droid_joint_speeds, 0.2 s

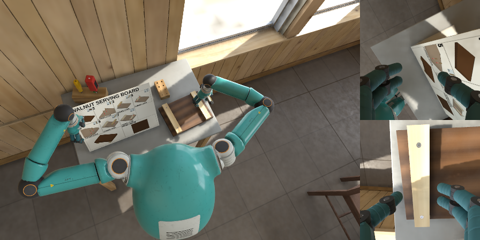R joints 96 79 -64 117 92 -88 -50, 464 -242 81, 0 0 -100, -36 93 0, 53, tips 0 -36 145, 12 34 146, -12 34 147. L joints 137 131 -82 133 -64 106 21, 283 409 238, 1 0 -100, 97 -23 1, 54, tips 0 36 145, 12 -35 147, -12 -35 147. Torso joints 373. Base. Camera -142 99 1359, 36 -14 -92, -14 -99 9

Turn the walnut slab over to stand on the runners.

[0.00, 0.00, 0.00, 0.01, 0.00, 0.00, 0.01, 0.58, 0.000, 0.000, 0.000, 0.000, 0.000, 0.000, 0.000, 0.000, 0.000, -0.03, 0.03, 0.02, 0.03, 0.01, -0.01, -0.01, 0.57, 0.000, 0.000, 0.000, 0.000, 0.000, 0.000, 0.000, 0.000, 0.000, 0.000, 0.000, 0.000, 0.00]
